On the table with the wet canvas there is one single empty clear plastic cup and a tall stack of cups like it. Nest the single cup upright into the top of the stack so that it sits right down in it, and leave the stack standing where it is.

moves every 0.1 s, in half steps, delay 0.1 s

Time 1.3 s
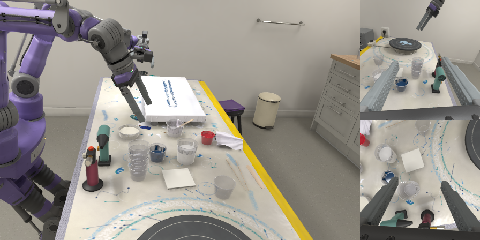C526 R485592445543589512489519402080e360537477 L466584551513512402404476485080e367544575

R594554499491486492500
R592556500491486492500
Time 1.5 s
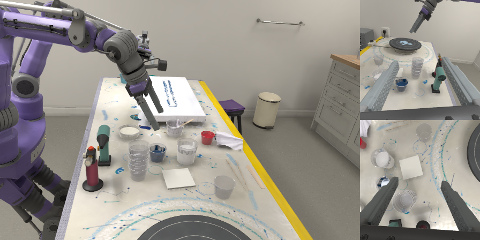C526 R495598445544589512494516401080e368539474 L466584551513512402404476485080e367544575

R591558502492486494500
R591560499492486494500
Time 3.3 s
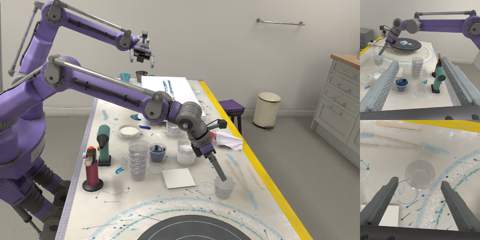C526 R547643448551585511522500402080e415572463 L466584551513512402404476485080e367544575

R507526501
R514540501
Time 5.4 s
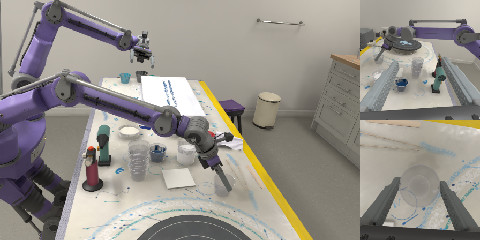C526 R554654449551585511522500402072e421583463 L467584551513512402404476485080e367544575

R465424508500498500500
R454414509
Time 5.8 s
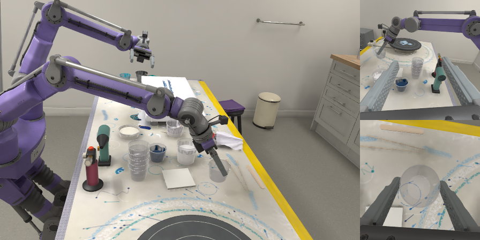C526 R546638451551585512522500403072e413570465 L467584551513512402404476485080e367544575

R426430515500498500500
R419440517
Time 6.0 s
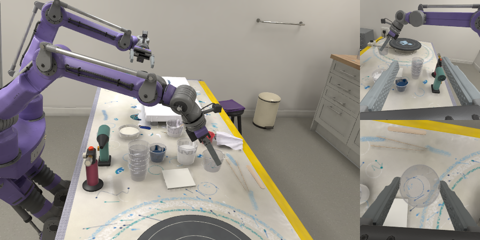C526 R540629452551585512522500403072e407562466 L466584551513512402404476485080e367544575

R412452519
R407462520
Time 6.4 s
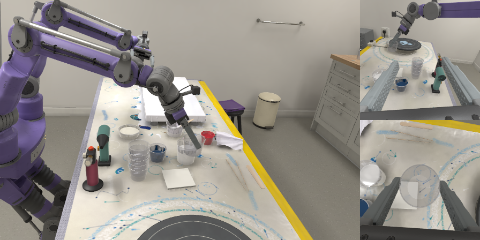C526 R521618456551585512523500403072e389547471 L466584551513512402404476485080e368544575

R400494522499498502500
R400500522499498502500
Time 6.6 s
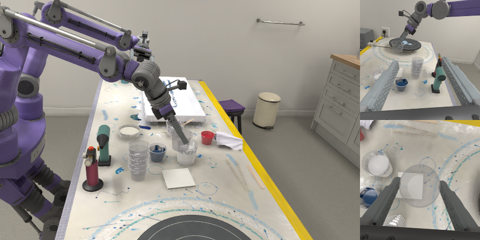C526 R510617458551585513524500403072e379542473 L466584551513512402404476485080e367544575

R400502522
R404504520502498501500
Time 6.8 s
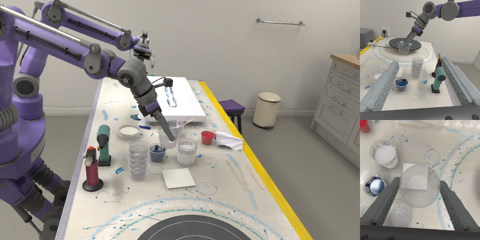C526 R499616460551585512525499403072e369539475 L466584551513512402404476485080e367544575

R418504519
R433502515
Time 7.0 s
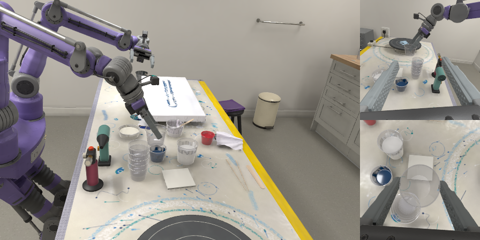C526 R489617463551585513525500403072e359537477 L466584551513512402404476485080e367544575

R450502511
R465502508
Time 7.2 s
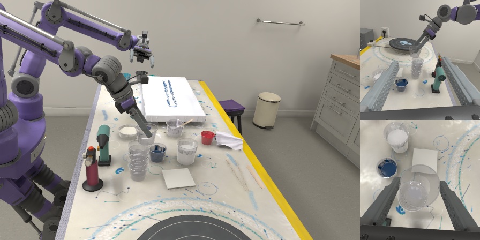C526 R481617464551585513525500403072e352536479 L466584551513512402404476485080e367544575

R482502503
hold
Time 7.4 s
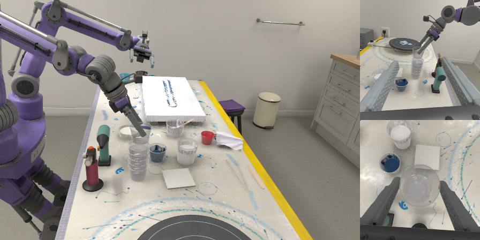C526 R477617465551585513525500403072e348536480 L466584551513512402404476485080e367544575

hold
hold
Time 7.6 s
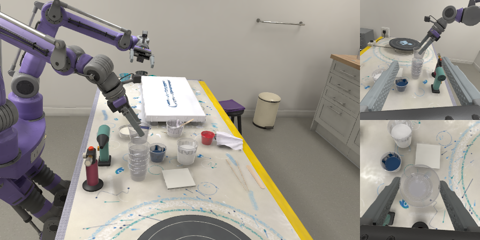C526 R476617465551585513525500403072e348536480 L466584551513512402404476485080e367544575

R502510501
R500524503
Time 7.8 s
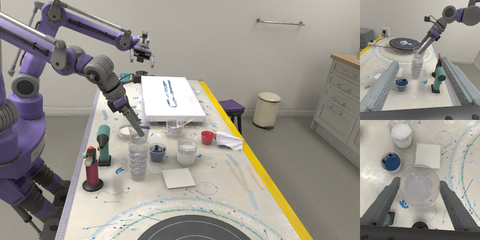C526 R477617465550585513525500403072e348536480 L467584551513512402404476485080e367544575

R499532502
R500534500
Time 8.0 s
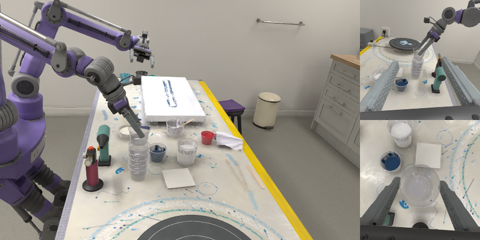C526 R477620465550585513525500403072e349536480 L466584551513512402404476485080e367544575

R500534500
R500532500
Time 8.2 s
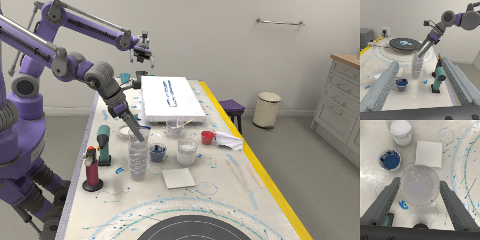C526 R477623465550585513525500403072e350536480 L466584551513512402404476485080e367544575

R500528500
R500522500
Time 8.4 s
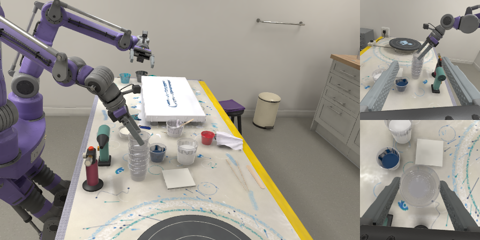C526 R477627465550585514525500403072e352536479 L466584551513512402404476485080e367544575

R500516500
R500512500
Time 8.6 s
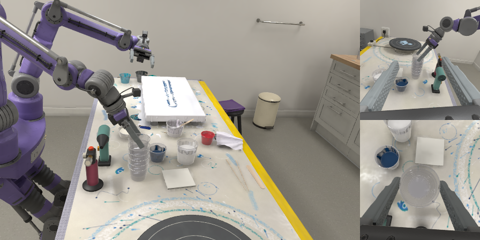C526 R477629465550585514525500403072e353536479 L466584551513512402404476485080e367544575

hold
hold
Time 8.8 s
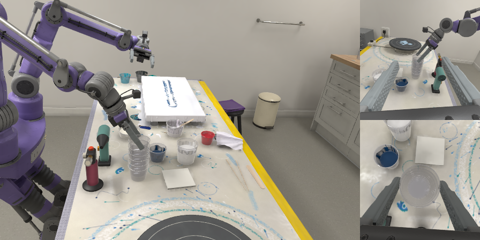C526 R477630465551585513525500403072e353536479 L466584551513512402404476485080e367544575

hold
R500500500
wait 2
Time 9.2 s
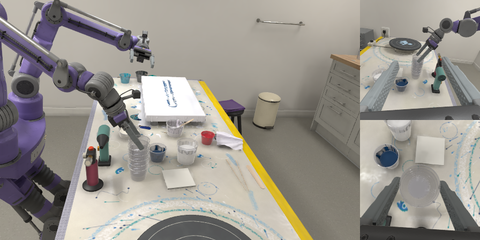C526 R477631465550585513525500403072e353536479 L466584551513512402404476485080e367544575

hold
R500500500500500500508
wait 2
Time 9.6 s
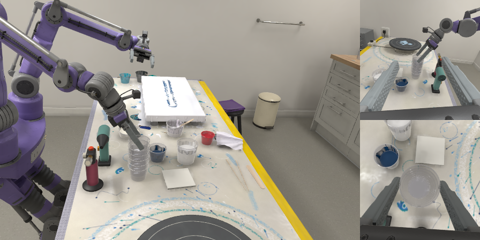C526 R477631466550585513525500403073e353536479 L466584551513512402404476485080e367544575

hold
R498496499
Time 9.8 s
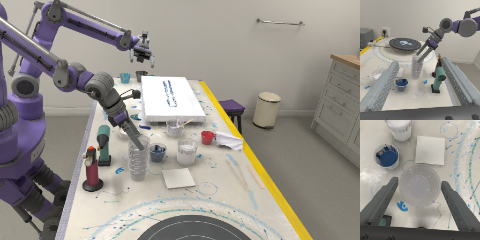C526 R477631465550585513525500403080e353536479 L466584551513512402404476485080e367544575

R493490497
R485480496
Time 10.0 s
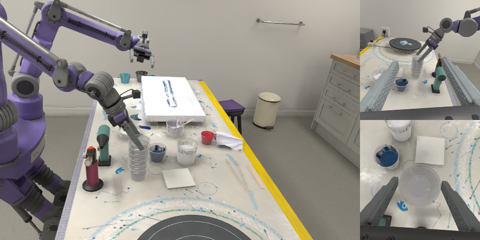C526 R476630465550585513525500403080e353536479 L467584551513512402404476485080e367544575

R478468495
R473456496
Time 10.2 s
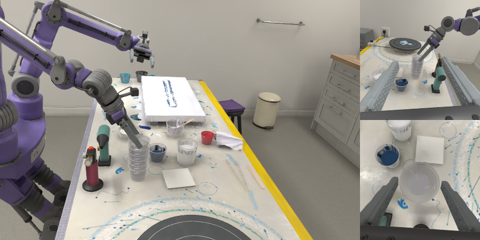C526 R474628465550585513525500403080e351536479 L467584551513512402404476485080e367544575

R467444494
R465438489
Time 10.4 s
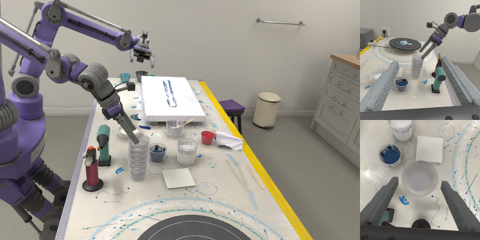C526 R471622464550585513525500403080e346536481 L467584551513512402404476485080e367544575

R466440491
R472448493
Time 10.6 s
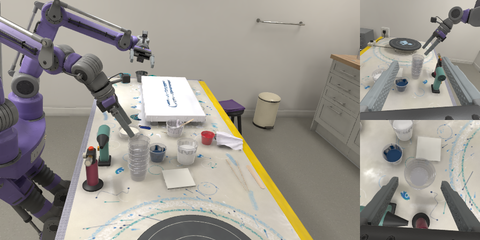C526 R467615463550585513525500403080e341536482 L466584551513512402404476485080e367544575

R479458494
R485470496
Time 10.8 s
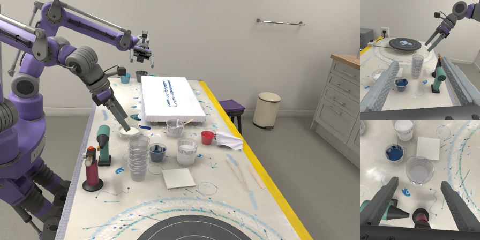C526 R465610462550585513525500403080e336536484 L466584551513512402404476485080e367544575

hold
hold
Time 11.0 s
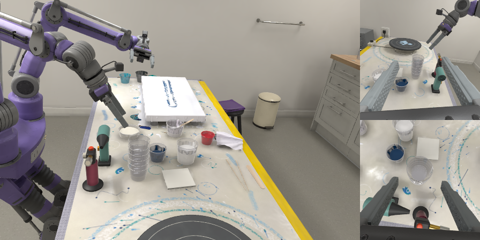C526 R463607462550585513525500403080e334537485 L466584551513512402404476485080e367544575

R502500501
hold
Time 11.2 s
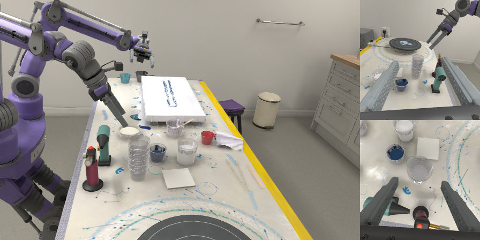C526 R463607462550585513525500403080e334537485 L466584551513512402404476485080e367544575

R500500500
hold
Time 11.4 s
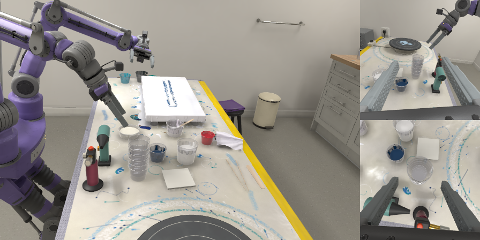C526 R463607462550585513525500403080e334537485 L466584551513512402404476485080e367544575

hold
hold
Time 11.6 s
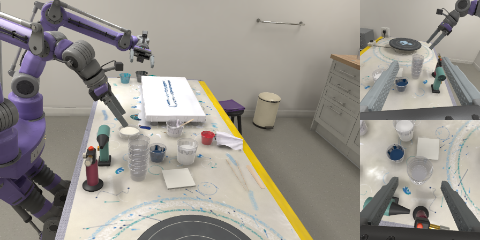C526 R463607462550585513525500403080e334537485 L466584551513512402404476485080e367544575

hold
hold
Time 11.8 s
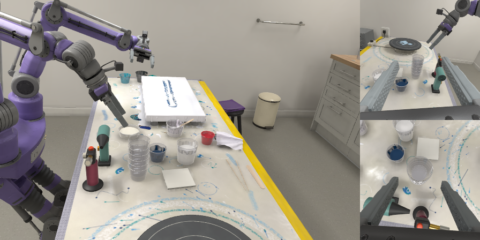C526 R463607462550585513525500403080e334537485 L466584551513512402404476485080e367544575

hold
hold
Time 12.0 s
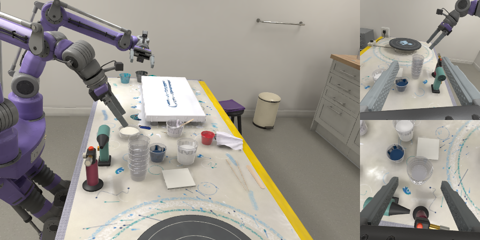C526 R463607462550585513525500403080e334537485 L466584551513512402404476485080e367544575

done
